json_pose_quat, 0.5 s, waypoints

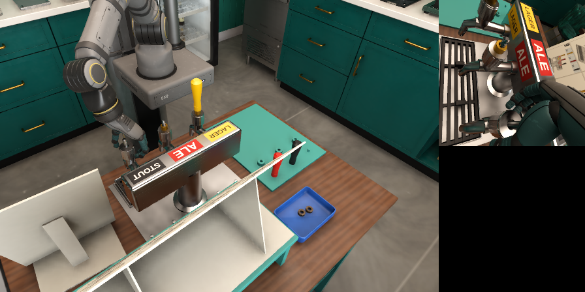R 418 -292 206, -24 -20 -95, 73 60 -32, 45, tips 12 10 105, 20 68 105, 5 68 105. Base. Camera 968 -458 747, -54 46 -71, 63 77 2
{"arm": {"position": [0.418, -0.292, 0.206], "rotation": [0.067, -0.423, -0.892, 0.146], "gripper": 0.045, "thumb": [0.012, 0.010, 0.105], "index": [0.020, 0.068, 0.105], "middle": [0.005, 0.068, 0.105]}, "base": [0.000, 0.000, 0.000]}

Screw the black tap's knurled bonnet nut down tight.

{"arm": {"position": [0.417, -0.291, 0.206], "rotation": [-0.017, 0.104, -0.982, 0.159], "thumb": [0.012, 0.011, 0.105], "index": [0.020, 0.069, 0.105]}}
